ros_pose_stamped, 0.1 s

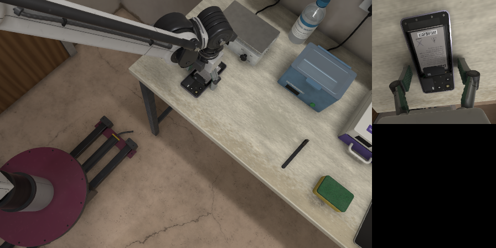R 761 -336 10, 0 1 -100, -1 -100 -1, 94. Base. Camera 379 -537 779, 27 16 -95, 65 -76 6
pose: {position: {x: 0.7610, y: -0.3359, z: 0.0099}, orientation: {x: -1.000, y: 0.005, z: 0.001, w: 0.003}}
gripper: {position: 0.0937}
base: {forward: 0.0000, left: 0.0000, turn_left: 0.000}

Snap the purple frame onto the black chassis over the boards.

pose: {position: {x: 0.7610, y: -0.3359, z: 0.0199}, orientation: {x: -1.000, y: 0.005, z: 0.002, w: 0.003}}
base: {forward: 0.0001, left: 0.0000, turn_left: 0.000}
